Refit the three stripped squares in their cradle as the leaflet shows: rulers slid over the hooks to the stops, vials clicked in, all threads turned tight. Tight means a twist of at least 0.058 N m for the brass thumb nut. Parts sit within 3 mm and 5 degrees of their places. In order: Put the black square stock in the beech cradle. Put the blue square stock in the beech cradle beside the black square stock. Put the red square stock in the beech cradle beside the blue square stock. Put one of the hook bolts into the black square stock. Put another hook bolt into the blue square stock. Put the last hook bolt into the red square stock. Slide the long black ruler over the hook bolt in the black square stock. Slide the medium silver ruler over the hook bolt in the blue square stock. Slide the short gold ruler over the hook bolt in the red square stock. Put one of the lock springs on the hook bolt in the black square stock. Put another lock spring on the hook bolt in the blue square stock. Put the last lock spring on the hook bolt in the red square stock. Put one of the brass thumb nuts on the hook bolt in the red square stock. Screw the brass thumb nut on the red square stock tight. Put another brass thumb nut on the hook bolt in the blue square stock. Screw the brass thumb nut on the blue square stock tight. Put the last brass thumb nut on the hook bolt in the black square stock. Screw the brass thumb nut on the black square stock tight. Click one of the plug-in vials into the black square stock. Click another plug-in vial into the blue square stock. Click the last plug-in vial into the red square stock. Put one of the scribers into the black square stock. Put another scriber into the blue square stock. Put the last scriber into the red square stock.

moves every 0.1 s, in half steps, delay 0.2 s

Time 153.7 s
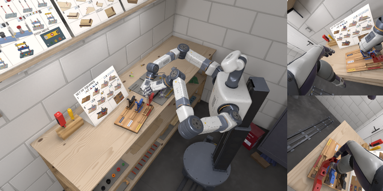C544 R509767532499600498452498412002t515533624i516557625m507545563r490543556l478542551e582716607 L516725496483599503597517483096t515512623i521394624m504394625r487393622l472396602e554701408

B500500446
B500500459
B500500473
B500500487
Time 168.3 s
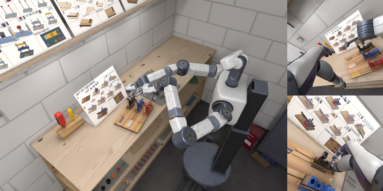C544 R472779538495600502411495544000t515539624i516555625m507545563r490543556l478542551e572727563 L504725483484599506592517465096t515512623i521394624m504394625r487393622l472396602e552713396

R500512502e498518502
R500508500t502509497e500512502
R500508500e498514500
R500510500e498514500
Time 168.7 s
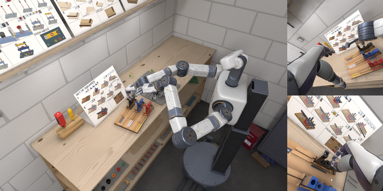C544 R472782538495600502411495544000t515539624i516555625m507545563r490543556l478542551e572731563 L504725483484599506592517465096t515512623i521394624m504394625r487393622l472396602e552713396

R500510500e500512502
Re500506500
hold
hold
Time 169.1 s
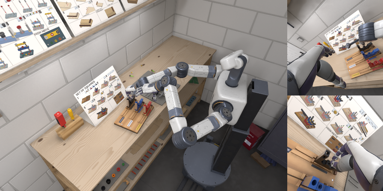C544 R472784538495600502411495544000t516539624i516555625m507545563r490543556l478542551e572733563 L504725483484599506592517465096t515512623i521394624m504394625r487393622l472396602e552713396

R500500500 L500500500
hold
R500504500
R500508500
R502512500
R502514500
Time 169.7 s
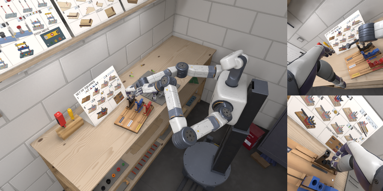C544 R472784538495600502411495544000t516539624i516555625m507545563r490543556l478542551e572733563 L504725483484599506592517465096t515512623i521394624m504394625r487393622l472396602e552713396

R502514500
R500512500
R500512500
R500512498
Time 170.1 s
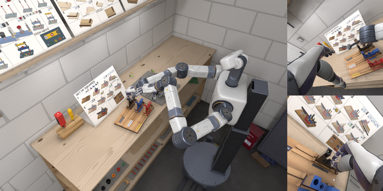C544 R472787538495600502411495544000t516539624i516555625m507545563r490543556l478542551e572735563 L504725483484599506592517465096t515512623i521394624m504394625r487393622l472396602e552713396

R500510498
hold
hold
hold
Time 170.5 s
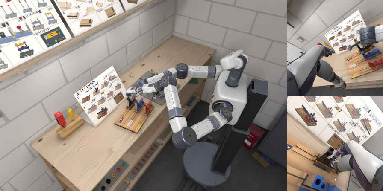C544 R472789538495600502411495544000t516539624i516555625m507545563r490543556l478542551e572736563 L504725483484599506592517465096t515512623i521394624m504394625r487393622l472396602e552713396

hold
R500502502
R500504502
hold
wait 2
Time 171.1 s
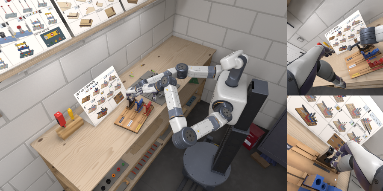C544 R472789538495600502411495544000t516539624i516555625m507545563r490543556l478542551e572736563 L505725483484599506592517465096t515512623i521394624m504394625r487393622l472396602e552713396

Rt501505499i501495499
Rt500501500i500500501
Rt500498500i500502500
Rt500495500i499504499
Rt500493500i499506499m500500502r500499502l500499501
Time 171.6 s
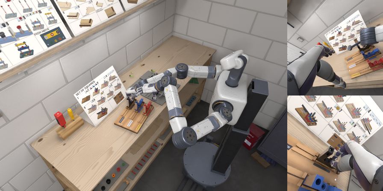C544 R472789538495600502411495544000t516538624i516557626m507545563r490543556l478542551e572736563 L505725483484599506592517465096t515512623i521394624m504394625r487393622l472396602e552713396

Rt499492500m500497504r500497503l501498505
Rt499492501m500499507r500498506l501499504
Ri500501501m500500504r500499504l501498504
R500494500t500500501m500500503l500499504
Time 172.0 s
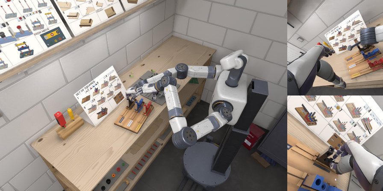C544 R472789538495600502411495544007t515530624i515563625m507542567r490540560l478540554e572736563 L504725483484599506592517465096t515512623i521394624m504394625r487393622l472396602e552713396

R500488500t500502500m499500502r500500502l500500504
R500476500r500500502
R500464500m500500502r500500502
R500464500m500500502r500500502l501500501
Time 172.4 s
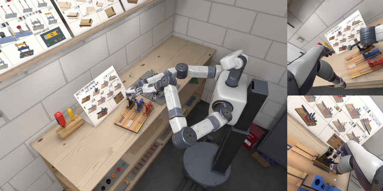C544 R472787538495600502411495544008t515530625i516563626m506543570r490540563l478539559e572735564 L504725483484599506592517465096t515512623i521394624m504394625r487393622l472396602e552713396

R500478500m500500502r500500502
Rm500500502
Rm500501502
hold
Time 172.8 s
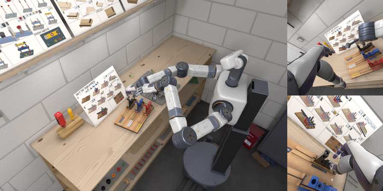C544 R472782538495600502411495544008t515530625i516563626m506543573r490540566l479539560e572733564 L504725483484599506592517465096t515512623i521394624m504394625r487393622l472396602e552713396

R502500502t500498500i500502500 L498498500
R512490521 L493488495502500502500
R524482545500502498500 L486478489501500504500
R540482577498504498500i499501500 L477470481502500509500
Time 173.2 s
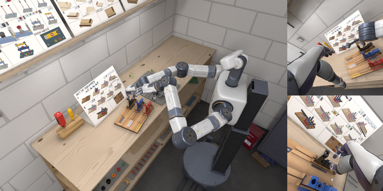C544 R473782539495600502411495544010t515529625i516564626m506544574r490540566l479539560e572732566 L504725483484598506592518465096t515512623i521394624m504394625r487393622l472396602e552713396

R551488595498506498500e534484612 L472470478504500511500
R559494609498506498500e544486620 L472480476504500511500
R561496609498506498500e548490611 L481492484502500509500
R561502607498506498500e555498604 L490500490
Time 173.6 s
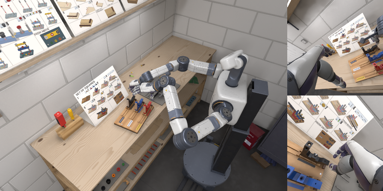C544 R482779556496600502412496547011t515528625i515565626m506544574r490540566l479539560e578730586 L499719479478597509591524466096t515512623i521394624m504394625r487393622l472396602e553714394

R559504609498506498500e559494595
R560506611500506498500
R560506611500506498500
R559506607498506498500
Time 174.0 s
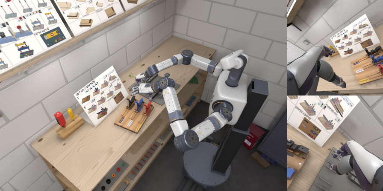C544 R494780577497600501414497551011t515528625i515565626m506544574r490540566l479539560e589729606 L497719478476597509590526466096t515512623i521394624m504394625r487393622l472396602e554714393

R559508607498506498500
R559510607498506498500e574500563
R559514607
R559514609498506498500
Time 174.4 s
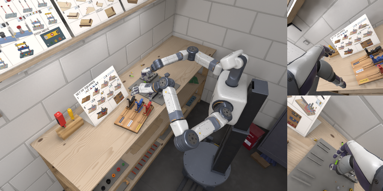C544 R505781598498600501416498554011t515528625i515565626m506544574r490540566l479539560e603730619 L497719478476597509590526466096t515512623i521394624m504394625r487393622l472396602e554714393

R559516607498506498500
R556520602498506498500e566504537
R550524591500504498500
R538524568500504498500
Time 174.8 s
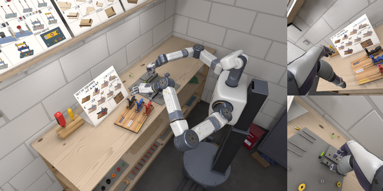C544 R517785619499600500418499557011t515528625i515565626m506544574r490540566l479539560e618732629 L497719478476597509590526466096t515512623i521394624m504394625r487393622l472396602e554714393

R524524543
R512516523
hold
hold
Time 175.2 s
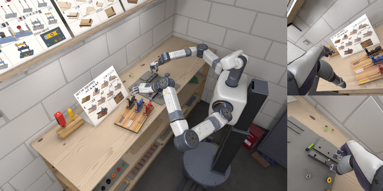C544 R522789629500600500419500559011t515528625i515565626m506544574r490540566l479539560e624733632 L497719478476597509590526466096t515512623i521394624m504394625r487393622l472396602e554714393

hold
hold
R492520488
R485538481
R485542481
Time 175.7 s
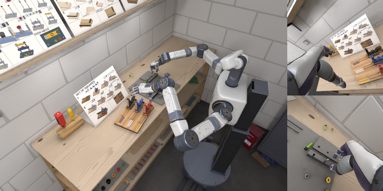C544 R522789629500600500419500559011t515528625i515565626m506544574r490540566l479539560e624733631 L497719478476597509590526466096t515512623i521394624m504394625r487393622l472396602e554714393

R493528493
R498518498
R502514500
R500508500
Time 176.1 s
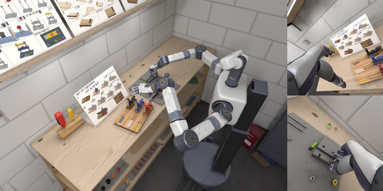C544 R520796626500600500419500559011t515528625i515565626m506544574r490540566l479539560e621736630 L497719478476597509590526466096t515512623i521394624m504394625r487393622l472396602e554714393

hold
hold
R500500500t500506500i501494500
hold
Rt500506500i501494500
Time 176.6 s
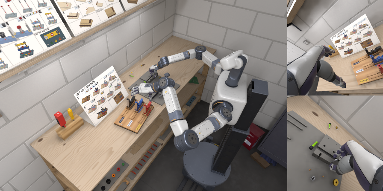C544 R520797626500600500419500559010t515528625i515565626m506544574r490540566l479539560e621737630 L497719478476597509590526466096t515512623i521394624m504394625r487393622l472396602e554714393

Rt500505500i501494500
Rt500505500i501494500
Rt500505500i501493500
Rt500502499i500496499
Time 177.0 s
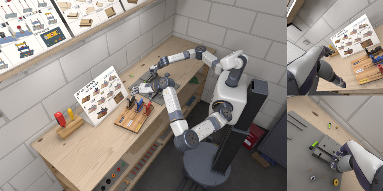C544 R520797626500600500419500559000t515536625i516558626m506544574r490540566l479539560e621737630 L497719478476597509590526466096t515512623i521394624m504394625r487393622l472396602e554714393

Rt501506498i501493497m500500499r500500499l500500499
Rt501511496i501490496m500500497r500500497l500500497
Rt501514495i501490495
R500498498m500500497r500500497l501500497
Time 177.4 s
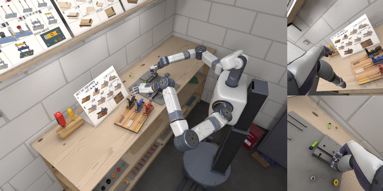C544 R520797626500600500419500559000t515536625i517553626m506544574r490540565l479539559e621737630 L497719478476597509590526466096t515512623i521394624m504394625r487393622l472396602e554714393

R500492500m500500497r500500497
R500484500t501511496i502488495m500500497l501501498
R500474500t501510497m500500497r500500497l500500498
R500472500
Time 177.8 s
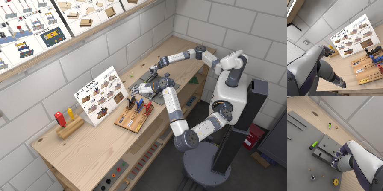C544 R520797626500600500419500559000t515538624i516554625m506544569r490540561l479539556e621736630 L497719478476597509590526466096t515512623i521394624m504394625r487393622l472396602e554714393

R500474500m500500497r500501497l500500498
R500476500
R500476500i502489496m500500497l500501498
R500480500
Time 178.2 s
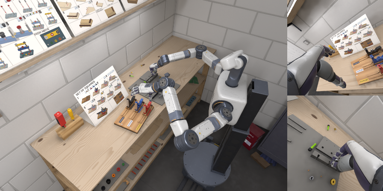C544 R520791626500600500419500559000t515538624i516554625m506544566r490540558l479540553e622735631 L497719478476597509590526466096t515512623i521394624m504394625r487393622l472396602e554714393

R500488500m500501498r499501499
hold
Rt502511496r500502499l500501499
hold
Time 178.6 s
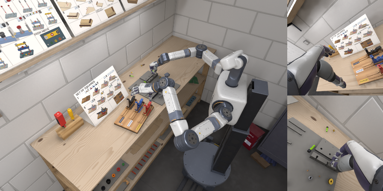C544 R520788626500600500419500559000t515538624i516554625m506545563r490541557l478541552e622734631 L497719478476597509590526466096t515512623i521394624m504394625r487393622l472396602e554714393

R499498496
R494488478e491490496
R486476455500498502500e480480490
R476470424500496502500
